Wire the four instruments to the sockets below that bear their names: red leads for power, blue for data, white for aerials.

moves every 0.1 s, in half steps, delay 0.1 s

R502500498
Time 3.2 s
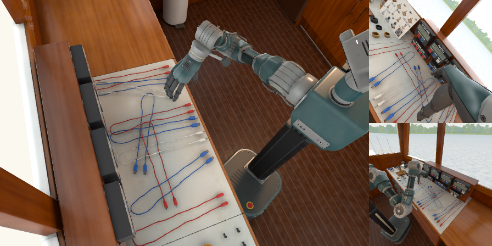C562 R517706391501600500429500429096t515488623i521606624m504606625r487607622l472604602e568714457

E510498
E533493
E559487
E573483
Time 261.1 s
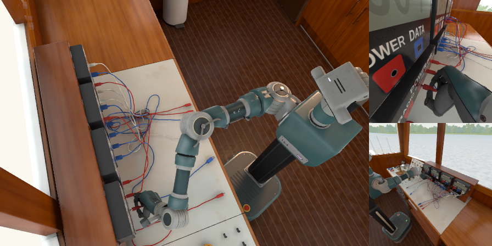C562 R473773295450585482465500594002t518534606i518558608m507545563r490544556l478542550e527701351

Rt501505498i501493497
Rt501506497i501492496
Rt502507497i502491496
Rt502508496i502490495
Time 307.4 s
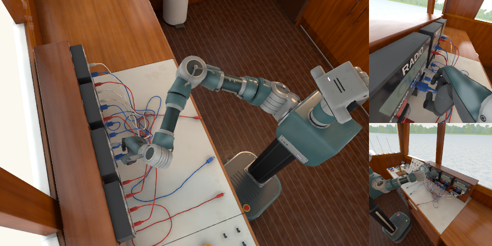C562 R462745339457589484465500594010t517530606i517566608m506543571r490540562l478539555e522688397

Ri501495500
R503498497t500501500i500495500
Rt500501500i500495500
R502498499500502500500t500502500i500495500
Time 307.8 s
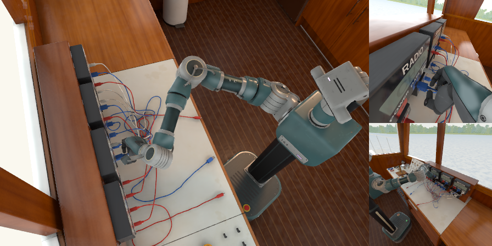C562 R462745339457589484465500594002t517534607i519559608m506544574r490540566l479539560e522688397

Rt500503500i501495500
R502498499t500503500i500501500
R499498496500502502500t500503500
R495498495500504502500t500502498i500496498
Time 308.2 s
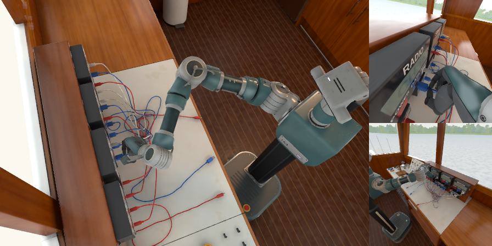C562 R462745339457589484466500594000t517536607i519555608m506544574r490540566l479539560e522688396

R492500492499506504500t501508494i502487493m500500498r500500498l500501498
R490500491499508504500t503514491i504481489m500500497r500500497l501500497
R486498488499508504500t503517489i504481487m500500497
R483496484497506503500i502482488m500500497r500500497l501501497
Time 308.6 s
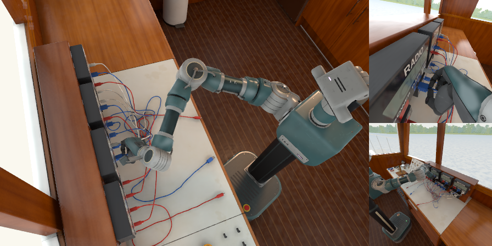C562 R461745339455588486470500596000t517537605i521554607m506544572r490540564l479539558e522688394

R482496483497506505500m500500497r500500497l501501497
R478496480497506505500i504482489m500500497
R478498482499504504500m500500497r500500497l500500498
hold
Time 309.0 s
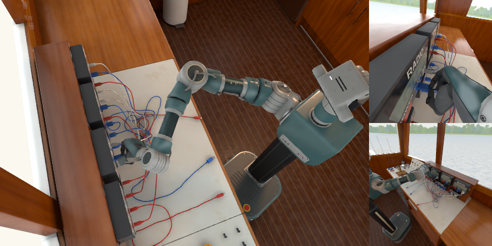C562 R460745338453587488476500597000t516538605i519554607m507544569r490540561l479540555e521689390

R483500487m500500497r500501497l500500498
hold
hold
R495500495t504515491i503484491m500500499
R504498501500500500500t503505497i501495496m500500502r500500502l500500503
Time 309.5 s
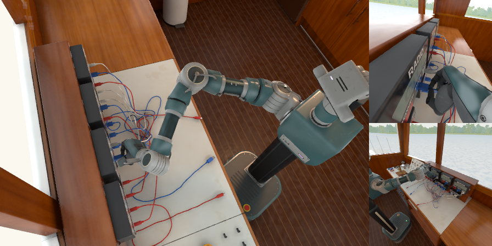C562 R460745338452587489477500597000t516538605i519554607m507544565r490541558l479540552e521689390

R508500502t502495501i499507500m500500508r500499506l500499503
R510498500t501490501i498512501l500499507
R522492501t501489502i498513502
R542482506t501490502i499508501r500500502
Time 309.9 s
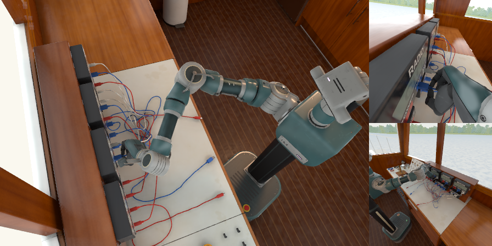C562 R460745338452587489477500597001t517535605i518559607m507544571r490540562l479539556e521689391

R574478519t501497500i500502500m500500502r500500502
R603480532496506499500r500500502
R616492548483524496500t500502500e511496565
R614504562467546492500i500499500e516494570
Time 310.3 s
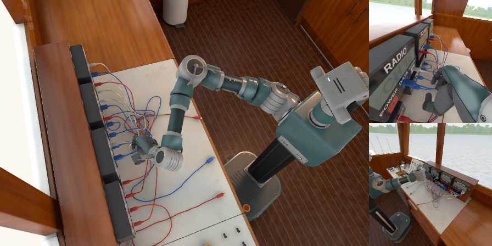C562 R473742341452587488478501597013t518527607i517567608m507544574r490540565l479539560e522687399

R601514566460568488500e517502572
R587518565456580487500e517518572
R574522558458588485500e516528568
R566522556461592484500e520532569
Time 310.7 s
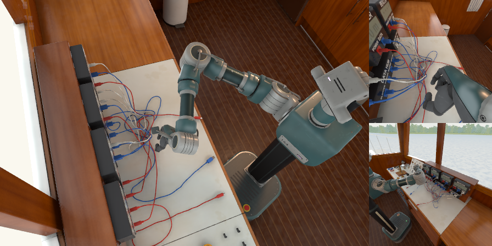C562 R494744354452586485520527594012t518528607i517566608m507544574r490540566l479539560e526687413

R559524552467596484500e522534567
R553524550471598484500e527534566
R550524549478600482500
R546524548480600481500
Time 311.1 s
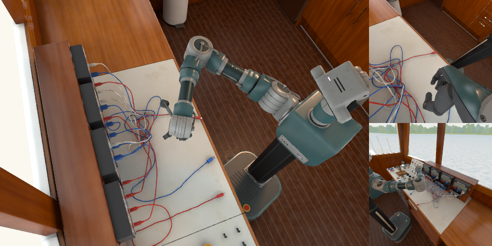C562 R507749365454589495574541553012t518528607i517566608m507544574r490540566l479539560e530694427

R542526548485598478500
R539526549490598475500
R537526550494598474500
R533528549495598470500
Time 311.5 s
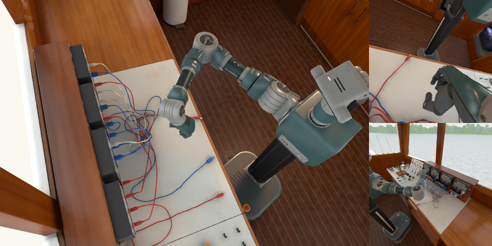C562 R516755375472595512595530486012t518528607i517566608m507544574r490540566l479539560e538702441

R531530551498596468500
R530532555500594465500
R529536559501592461500e580542559
R528538563502592459500
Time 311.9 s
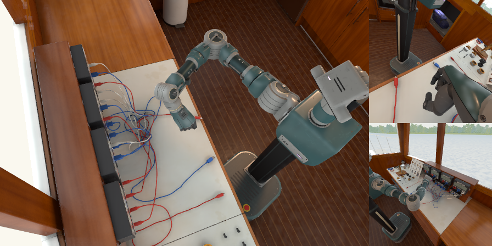C562 R523761386507598519568509427012t518528607i517566608m507544574r490540566l479539560e551710454

R525544566502586457500
R524548570502578459500
R519548565500560467500e567520529
R513544557499538479500e547516518
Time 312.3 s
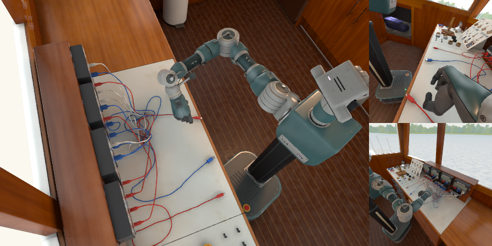C562 R529770399544590504514497401012t518528607i517566608m507544574r490540566l479539560e568716464

R504534540500518490500e521508507
R500524525e504502501
R500512510
R499504504
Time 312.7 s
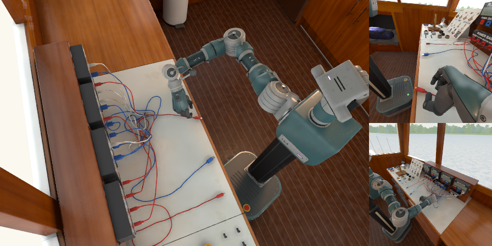C562 R531777408553585494495496400012t518528607i517566608m507544574r490540566l479539560e575718466

hold
hold
R502500499
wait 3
R500498498
hold
R500500498
R500500498
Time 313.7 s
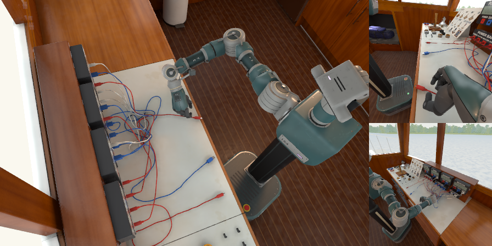C562 R531778408553585495496496400012t518528607i517566608m507544574r490540566l479539560e575718466

hold
hold
R526508486500502500500
R548518475500504500500
R547530479500504500500e527506509
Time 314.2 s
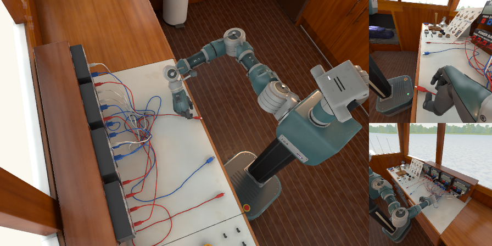C562 R534779407553585494495496400012t518528607i517566608m507544574r490540566l479539560e575718466

R525538492e510508502
R507536498e495510497
R500530498
R500522498
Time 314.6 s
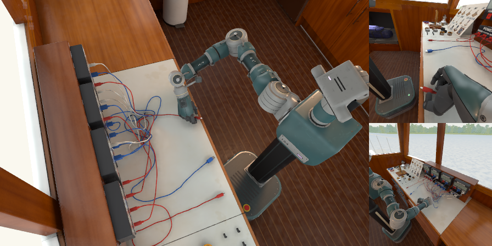C562 R538786405553585494494496400012t518528607i517566608m507544574r490540566l479539560e578720467

R502516499
R502508499
hold
hold
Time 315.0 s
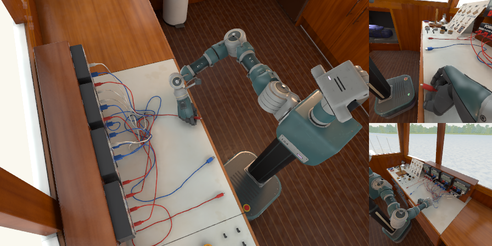C562 R538789405553585494494496400012t518528607i517566608m507544574r490540566l479539560e577720467

Rt499500499
Rt499502499i500497500
Rt500504500i501495500
R500500498t500504500
R501500496i500495500
Rt500502500i500495500
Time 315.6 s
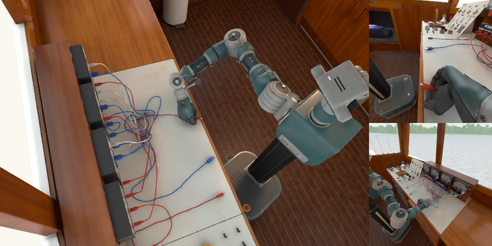C562 R538789405553585494494496400006t518531606i518562608m507544574r490540566l479539560e577720467

Rt500502500i500495500
Rt500499500i500499500
R502498499t500504498i501495497m500500499r500500499l500500499
R502494499t501509496i502491495m500500497r500500497l501500497
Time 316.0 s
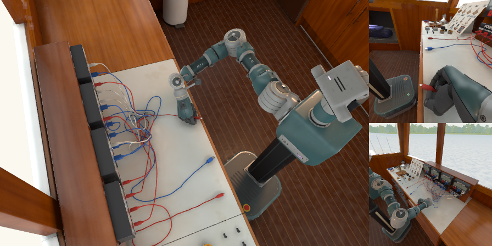C562 R538789404553585494494496400004t518532607i518558609m507544574r490540566l479539560e577720467

R502486499t501508496
R500478498t501504498i501495498m500500497r500500497
R494466490t500504498m500500497r500500497l501500497
R487454478500498502500m500500497
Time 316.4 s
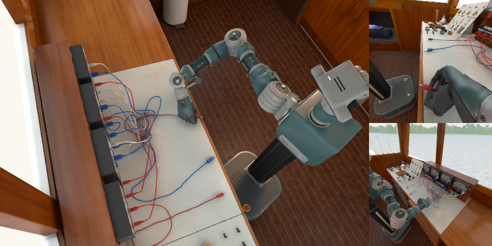C562 R538787404553585493494496400002t518533606i519557608m507544571r490540563l479539557e578719467

R474432454502486509500m500500497r500500497e469494490
R465414434505472520500m500500497r500500497l500500498e445490480
R463416425508450533500t501505498i501494497m500500497l500500498e421480468
R466430428511432540500t501504498i501495497m500500497r499501498l500501498e406466456
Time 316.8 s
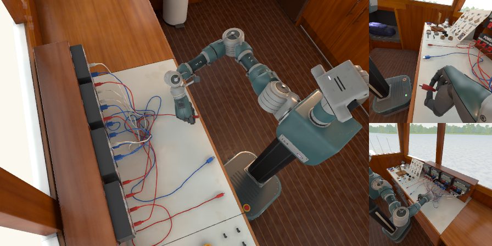C562 R533774397547588499503498400002t518534606i519557608m507544567r491540559l479539554e572718465

R471446433516420535500m500500497e392458438
R475454436521416524500l500501499
R476462440532410514500m500501498r500501499l500501499
R477466445538408512500
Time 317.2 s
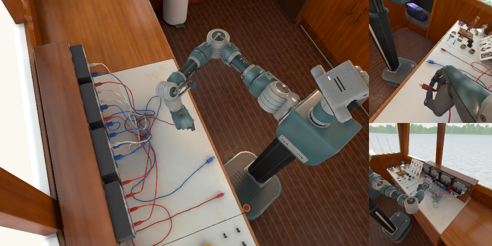C562 R525762384517595527553514416002t518533606i519557608m507544564r490540557l479540552e550709453

R479470445535406517500
R480472450525404525500r500502499l500501499e438454400
R481472454512402526500e463458427
R478472455502404523500t500505497
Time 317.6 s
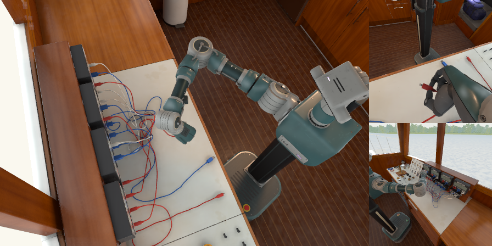C562 R518756374479585548588538472003t518533606i519557608m507545563r490542557l478541551e531699429

R474476454498406516500
R470478453498406510500t500504498
R467478452500408500500
R464478454505410495500
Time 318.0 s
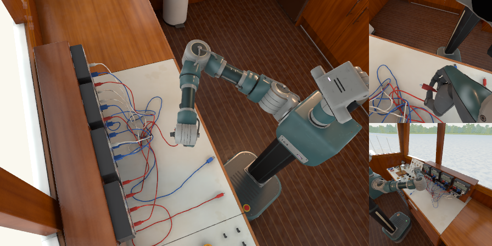C562 R511751364443580520581550532002t518534606i519557608m507545563r490543556l478542551e527694421

R461480451517410498500e490480465
R457482448528410503500e488474450
R452482443536412505500t500505497e490460442
R447484441538416503500t501506497i501493497e494458441
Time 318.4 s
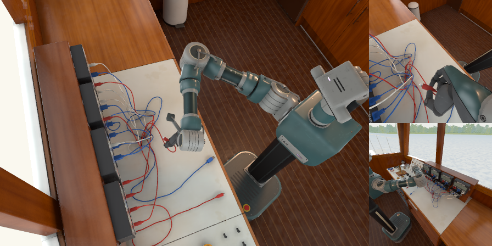C562 R502747353441580490544542579002t518534606i519557608m507545563r490543556l478542551e525690413

R437484437540420504500t501507496i501492496e495466439
R428488433542424504500t501508496i501491496e495478437
R417494430538434503500t501509495i502491495e494486433
R410500430533448502500t501510495i502490495e493502436
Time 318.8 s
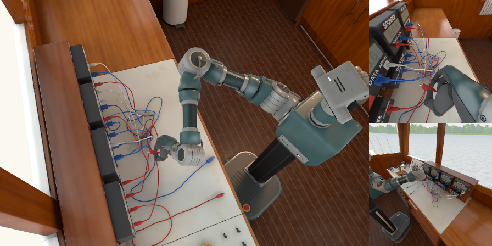C562 R489744340448583481491516598002t518534606i519557608m507545563r490543556l478542551e524682400

R418506442520468501500i502490494e491514444
R434510459
R454506476501496502500
R472506489
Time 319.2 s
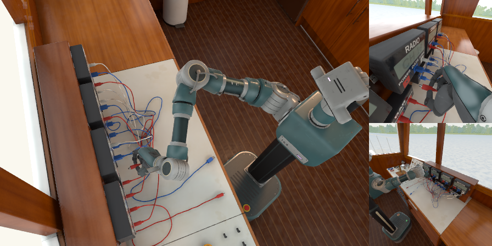C562 R471744328452586482466500594002t518534606i520557608m507545563r490543556l478542551e523683388

R487502495t501509495i500491495
R497502497t501505497i499494497
R500500498t501504498i499495498
hold
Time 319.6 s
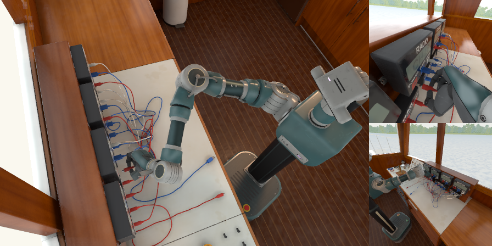C562 R467745326452586482465500594002t517534606i519557608m507545563r490543556l478542551e522684385

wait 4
R504498501
hold
hold
hold
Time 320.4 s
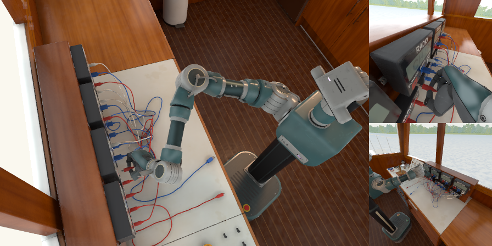C562 R467745326451586482465500594002t518534606i518557608m507545563r490543556l478542551e522684385

R514494503
R519492507
hold
R502498500
R493502494
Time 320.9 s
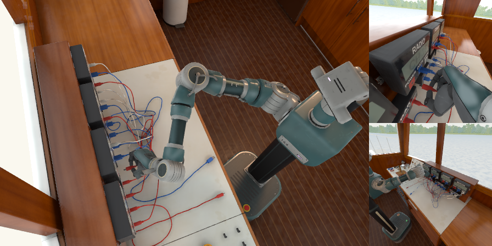C562 R469745327451586482465500594002t518534606i518557608m507545563r490543556l478542551e522684387

R491504494
R495502497
hold
hold
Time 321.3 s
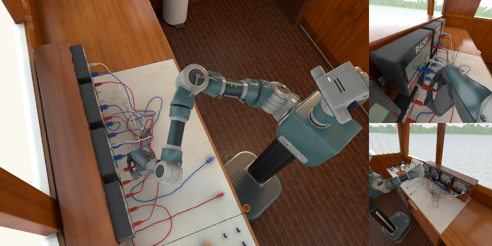C562 R467745326452586482465500594002t518534606i518557608m507545563r490543556l478542551e522685386

hold
hold
R497496495500502498500
R492494492501504494500
R490494491501504496500
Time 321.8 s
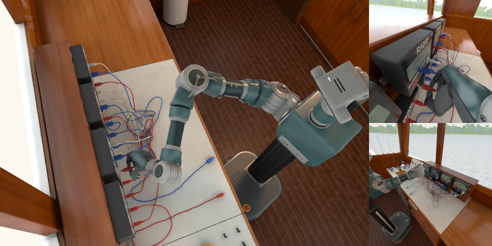C562 R466745326452586483466500594002t518534606i518557608m507545563r490543556l478542551e522685385

R491496494
R493496496
R495498497
R497498497
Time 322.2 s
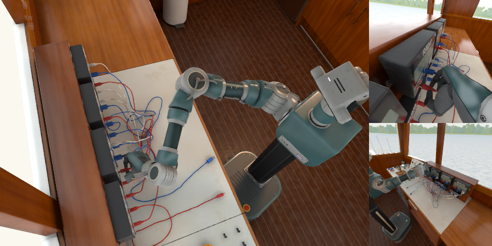C562 R464745325453587484468500595002t518534606i518557608m507545563r490543556l478542551e522685382

R497498497
Ri501494497
Rt501506497i502493496
Rt501507496i502492495
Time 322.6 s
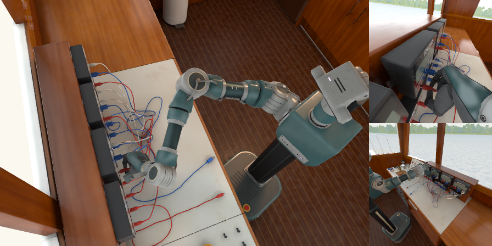C562 R463745324453587484468500595002t517534606i518557608m507545563r490543556l478542551e522685382

Rt501508496i502491495
Rt501509496i501490495
Rt502510495i502489494
Rt502513493i502487492l500500501
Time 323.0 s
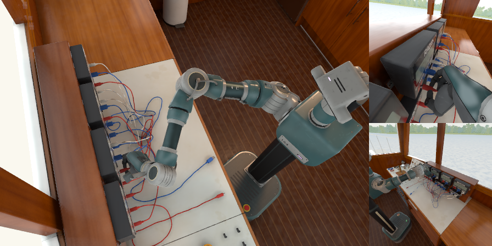C562 R463745325453587484468500595002t517534606i518557608m507545563r490543556l478542551e522685382

R497498495499502504500t504523485i504478484m500500501r500500501
R494496490496502507500t505530477i503471473
R493494488496504507500t507530477
R491496487497506505500t508531476i507470472r499500499
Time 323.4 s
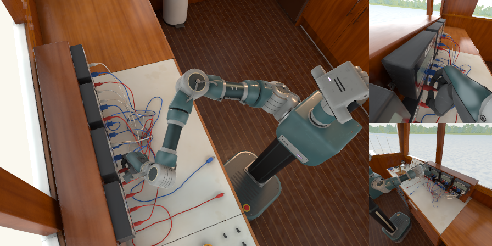C562 R462744324450585483469501595001t515536605i519558608m507545564r490543557l478542552e522685381

R488498489499506504500t509529477m500500499l501500499
R486498490499506504500t508529476
R489496493
hold
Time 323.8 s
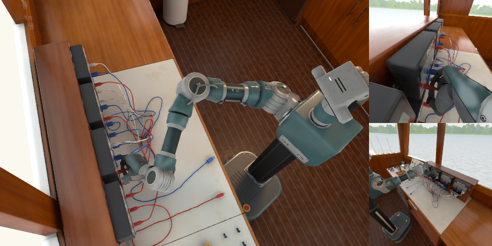C562 R461744323448584485473501596000t514538604i518560608m507545563r490543556l478542551e522686378

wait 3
R498498500t508524481i508469476m500500501r500500501l500500501
R503498503500500500500t506513492i504481488m500499505r500499502l501499503
R505498505t504497501i501498498m500499509r500498505l501498507
R507496506t503490502i500505500m499501508r500498509l501498505
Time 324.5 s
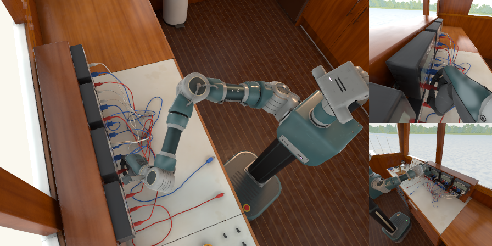C562 R461744323448584485473501596000t515538605i518560608m507545564r490542557l478541552e522686378

R519492505t503490502i499507500m499500506l500499503
R538486503t501490501i498507500m500500504l500500502
R573482504t500497500i499503500m500500501r500500502
R603482507496504499500i499500500m500500501l500500502
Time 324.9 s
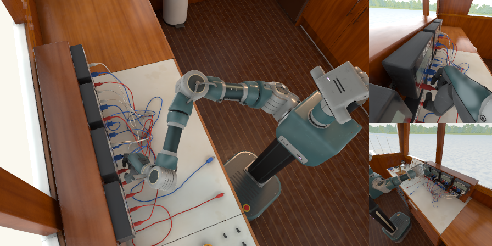C562 R464743323448584485473501596012t518528607i518566608m506544573r490540565l478539557e522685380

R623492510485516494500t500502500i500499500
R629504514469530490500i500499500m500499501e503486528
R621514518458548485500t500501500e505484528
R611520519453564480500e500502533
